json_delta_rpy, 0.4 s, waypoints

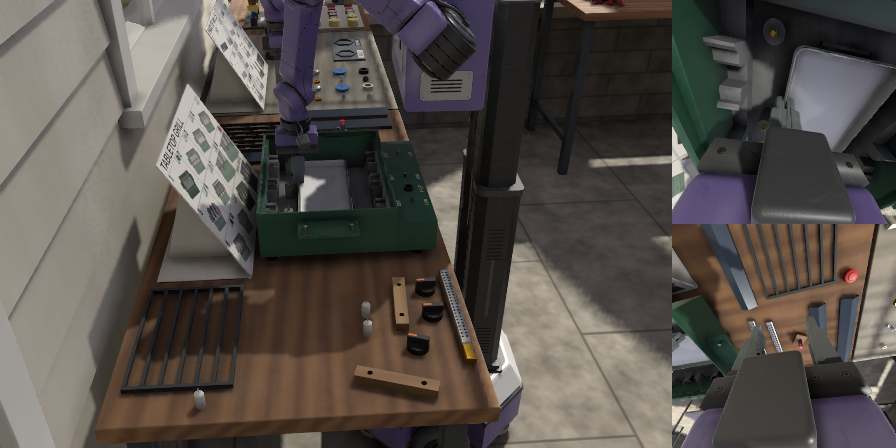R 415 -246 195, 0 0 -100, 0 -100 0, 60. L 366 74 62, 0 0 -100, -100 -4 0, 2. Base. Camera 276 1476 814, 0 -84 -53, -100 1 -2

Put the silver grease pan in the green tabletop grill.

{"right": {"position": {"x": -0.2, "y": 0.2, "z": 0.2}}, "left": {"position": {"x": 0.3, "y": 1.4, "z": -17.2}, "rotation": {"roll": 0.2, "pitch": 0.1, "yaw": 0.0}, "grip": 0.00}}
